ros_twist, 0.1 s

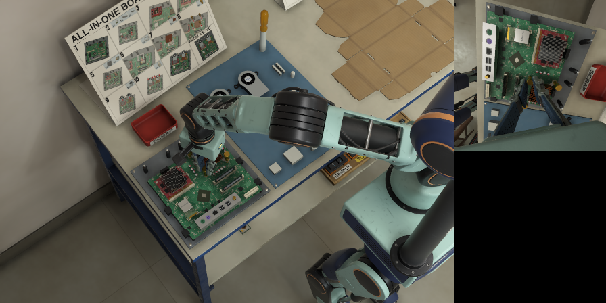R 439 308 73, 1 -1 -100, 89 46 1, 15. Base. Camera -184 678 1521, 38 -27 -88, -61 -80 -2

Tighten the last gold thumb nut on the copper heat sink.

twist: {linear: {x: 0.000, y: 0.000, z: 0.000}, angular: {x: 0.00, y: 0.00, z: 0.00}}
gripper: {position: 0.000}
cmd_vel: {linear: {x: 0.000, y: 0.000}, angular: {z: 0.00}}
